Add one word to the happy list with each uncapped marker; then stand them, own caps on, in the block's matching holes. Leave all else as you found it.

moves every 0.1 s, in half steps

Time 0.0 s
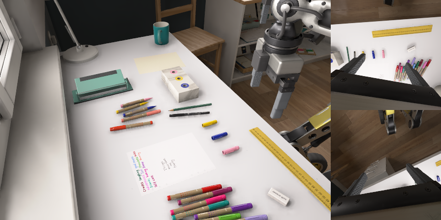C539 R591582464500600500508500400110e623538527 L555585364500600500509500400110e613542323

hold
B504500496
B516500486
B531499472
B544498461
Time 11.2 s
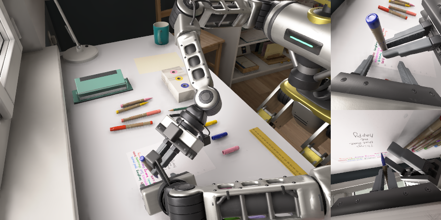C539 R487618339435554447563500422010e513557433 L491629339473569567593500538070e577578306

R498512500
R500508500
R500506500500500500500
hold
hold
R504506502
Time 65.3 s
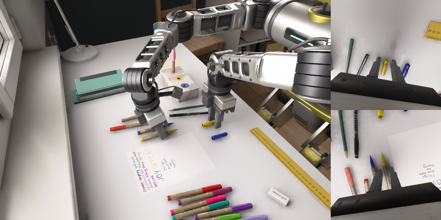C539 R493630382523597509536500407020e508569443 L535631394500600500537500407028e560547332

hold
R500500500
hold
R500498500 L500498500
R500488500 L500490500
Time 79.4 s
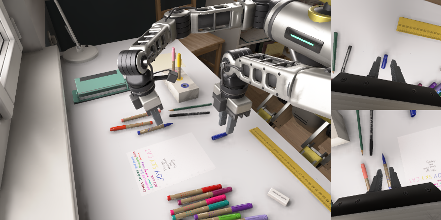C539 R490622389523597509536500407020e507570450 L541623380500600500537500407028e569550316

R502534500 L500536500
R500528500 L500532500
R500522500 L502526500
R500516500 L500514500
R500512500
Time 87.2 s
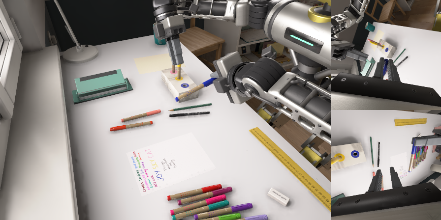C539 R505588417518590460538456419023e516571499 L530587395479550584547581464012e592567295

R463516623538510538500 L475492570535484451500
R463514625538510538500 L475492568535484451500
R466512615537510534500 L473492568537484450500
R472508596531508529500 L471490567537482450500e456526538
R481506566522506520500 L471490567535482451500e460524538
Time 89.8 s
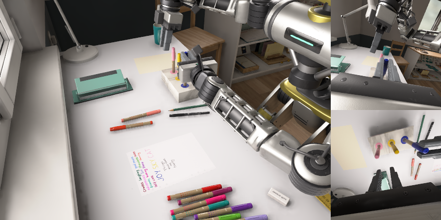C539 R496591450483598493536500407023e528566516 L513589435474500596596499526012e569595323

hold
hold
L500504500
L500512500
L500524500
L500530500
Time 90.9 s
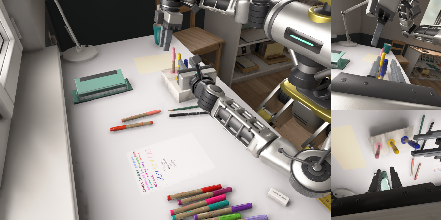C539 R496591450483598493536500407023e528566516 L513596435474500597597499526028e571601324

hold
hold
R495500508500500500511 L503500490
R488500519500500500522 L506500479500500500508
R473500545 L511494457
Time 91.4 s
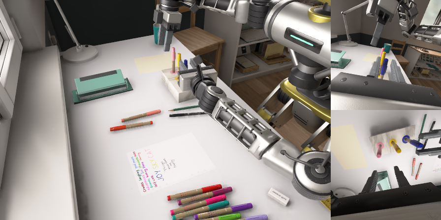C539 R494591452483598493537500407045e529566517 L514596433474500596596499526037e572601322

R458500570500500500511 L514482439500500500507
R451500583 L517456437
R449500583500500500503 L516428441500500500508
R461500564 L516410445
R478500538 L516400447500502500508
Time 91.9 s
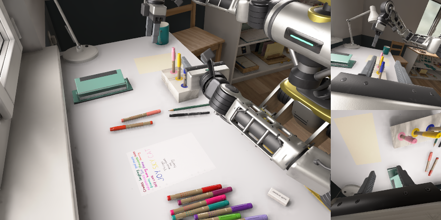C539 R483591471483598493536500407059e538566523 L518584418473500596596499527052e579592309

R490500515 L513402453
L510414459
L507444473
L505472486
L501488494
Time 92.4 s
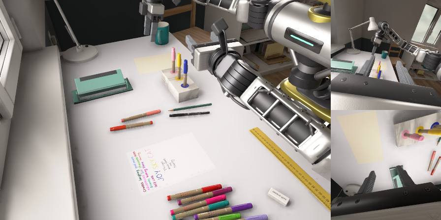C539 R481591474483598493536500407059e538566524 L521563407474500597597499526060e582580302

hold
hold
hold
hold
hold
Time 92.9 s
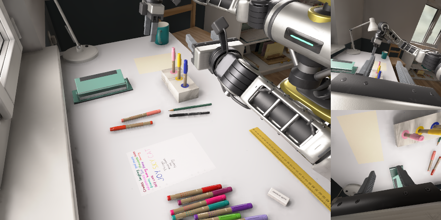C539 R481591474483598493536500407059e538566524 L521562407474500597597499526060e582580302

hold
hold
hold
hold
hold
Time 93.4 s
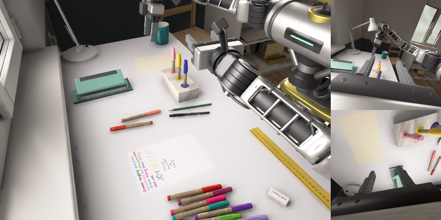C539 R481591474483598493536500407059e538566524 L521562407474500597597499526060e582580302

done
